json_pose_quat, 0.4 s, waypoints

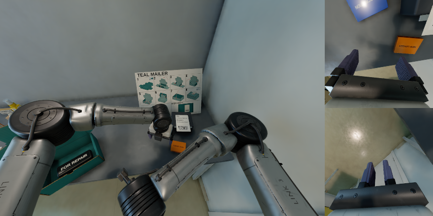R 250 40 899, 0 0 -100, 86 -50 0, 22. L 506 6 850, 0 1 -100, -31 -95 -1, 94. Head 0 47. Camera 240 0 1356, 68 0 -73, 0 -100 0
{"right": {"position": [0.250, 0.040, 0.899], "rotation": [0.003, 0.867, 0.498, 0.000], "gripper": 0.022}, "left": {"position": [0.506, 0.006, 0.850], "rotation": [0.004, -0.988, 0.156, 0.002], "gripper": 0.094}, "head": [-0.001, 0.821]}

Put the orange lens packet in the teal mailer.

{"right": {"position": [0.250, 0.040, 0.898], "rotation": [0.002, 0.867, 0.498, 0.000]}, "left": {"position": [0.493, -0.084, 0.833], "rotation": [0.002, -0.995, 0.105, 0.003]}, "head": [0.002, 0.821]}
